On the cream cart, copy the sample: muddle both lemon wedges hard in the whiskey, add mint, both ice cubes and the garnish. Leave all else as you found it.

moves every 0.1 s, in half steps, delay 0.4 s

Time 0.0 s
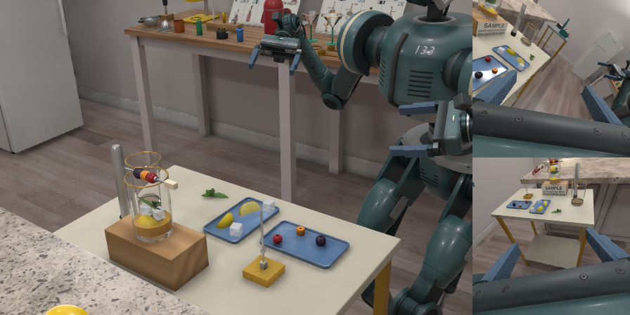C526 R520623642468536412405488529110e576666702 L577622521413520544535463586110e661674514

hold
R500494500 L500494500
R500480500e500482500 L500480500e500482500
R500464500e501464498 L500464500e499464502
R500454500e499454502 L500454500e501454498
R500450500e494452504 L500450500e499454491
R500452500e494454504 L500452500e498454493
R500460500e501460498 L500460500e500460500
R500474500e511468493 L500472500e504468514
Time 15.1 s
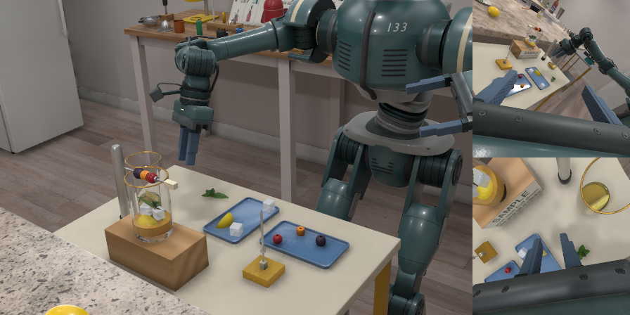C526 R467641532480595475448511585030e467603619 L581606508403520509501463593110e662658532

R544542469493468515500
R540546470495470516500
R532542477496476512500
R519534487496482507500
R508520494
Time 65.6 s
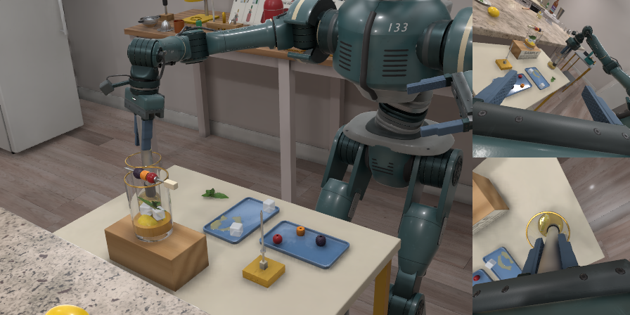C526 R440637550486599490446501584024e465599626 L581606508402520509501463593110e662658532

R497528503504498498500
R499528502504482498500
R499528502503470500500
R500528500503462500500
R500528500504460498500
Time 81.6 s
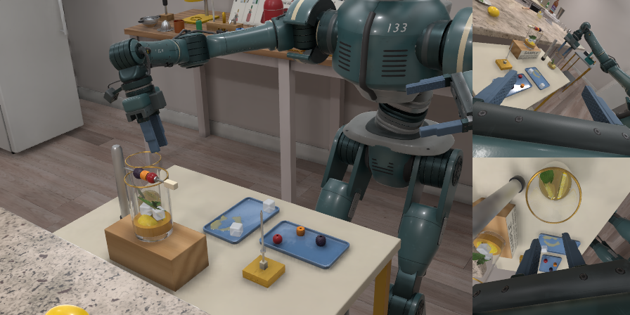C526 R452635541523596482520513597037e466599619 L581606508403520509501463593110e662658531

R536512475494468521500e501498496
R536512475492468519500
R536514475492468519500
R533514475494468521500
R533514475494468521500
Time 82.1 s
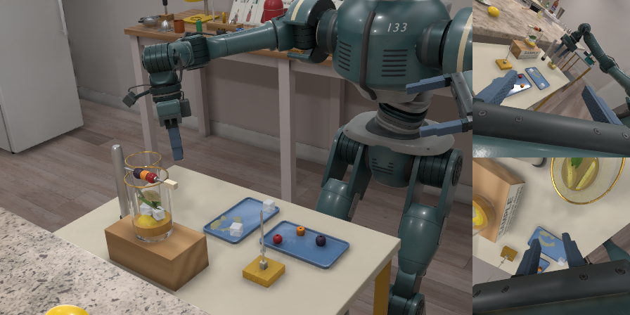C526 R463638535510598481486520597037e466601618 L581606508403520509501463593110e662658532

R536516472494466521500
R536518472494466521500
R533518473494468521500
R534518471492468519500
R534520471492468519500
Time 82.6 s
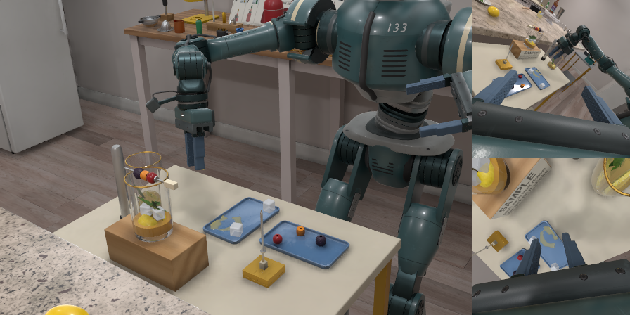C526 R473642528498597475454521586037e467602615 L581606508403520509501463593110e662658531

R535522469492468522500
R537522468492468522500
R535524467494468521500
R533530465492468519500
R532534467492468519500
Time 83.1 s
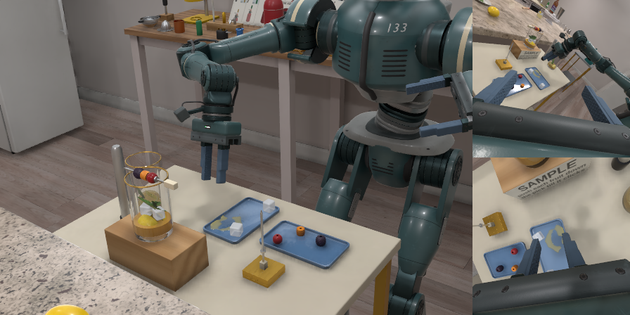C526 R482647520489593466426515566037e468604611 L581606508403520509501463593110e662658531

R526532475495474516500
R514526483496482512500
R506516492
R501504498499498502500
hold
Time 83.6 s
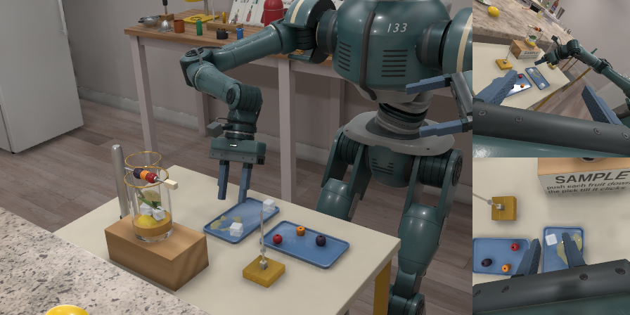C526 R492655511483588455408503540037e471608605 L581606508403520509501463593110e662658531

hold
R497516500
R497532500
R497540500500502500500
R498538499
